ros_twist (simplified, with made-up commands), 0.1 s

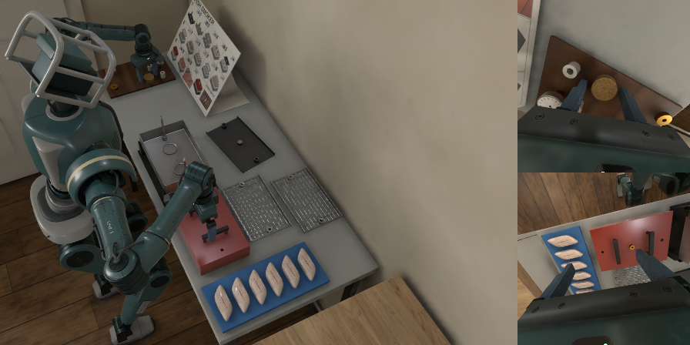R 270 -375 1030, 0 0 -100, 0 100 0, 110. L 403 506 831, 0 1 -100, -97 -26 0, 60. Base. Camera -24 -1195 2319, 31 55 -78, 89 -46 3

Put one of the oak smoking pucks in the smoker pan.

right_twist: {linear: {x: 0.000, y: 0.000, z: 0.000}, angular: {x: 0.00, y: 0.00, z: 0.00}}
right_gripper: {position: 0.110}
left_twist: {linear: {x: 0.000, y: 0.000, z: 0.000}, angular: {x: 0.00, y: 0.00, z: 0.00}}
left_gripper: {position: 0.041}
cmd_vel: {linear: {x: 0.000, y: 0.000}, angular: {z: 0.00}}
